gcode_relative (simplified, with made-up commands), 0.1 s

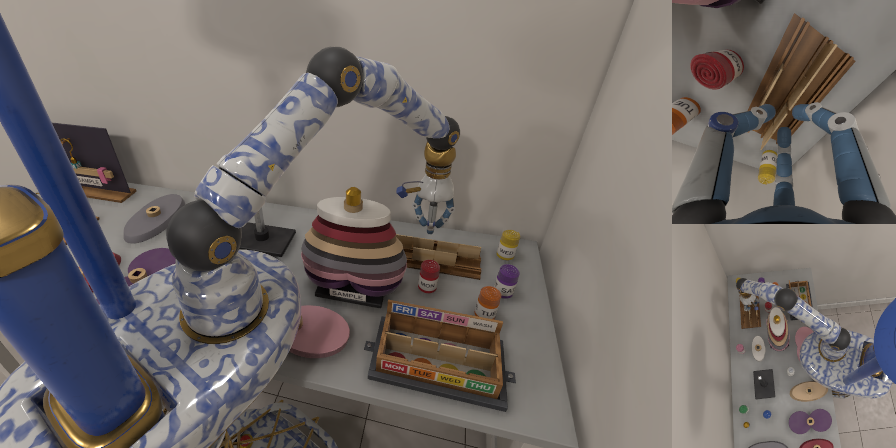R 604 -139 122, 0 -3 -100, 92 40 -1, 24, tips 0 -20 147, 17 10 146, -17 10 146. Base. Camera -186 -475 740, 62 51 -60, 63 -78 -2

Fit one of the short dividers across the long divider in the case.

G91 G1 X2.1 Y4.2 Z-8.0 A0.0 B0.0 C0.0 S23.6
